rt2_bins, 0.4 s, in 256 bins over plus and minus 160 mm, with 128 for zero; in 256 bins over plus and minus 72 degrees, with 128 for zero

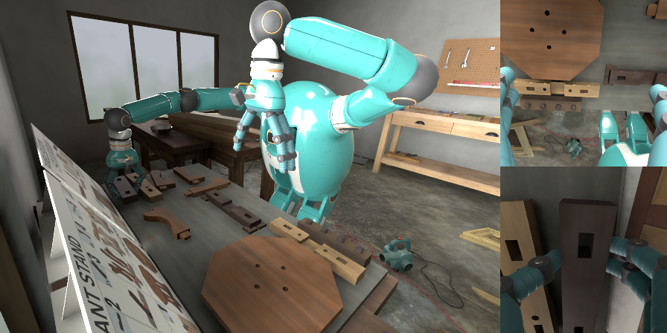R 677 -169 857, 1 0 -100, 100 4 1, 38, tips 0 -27 144, 12 29 146, -12 26 146. L 525 283 1087, 0 -1 -100, 1 -100 1, 126, tips 0 75 145, 12 -74 147, -12 -74 147. Base. Camera 870 629 1248, -63 -69 -36, -75 66 5

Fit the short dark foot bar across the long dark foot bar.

0 85 165 157 127 127 162 209 128 128 128 128 128 128 128 128 128 128 128 128 128 128 128 0 128 128 128 128 128 128 128 128 128 128 128 128
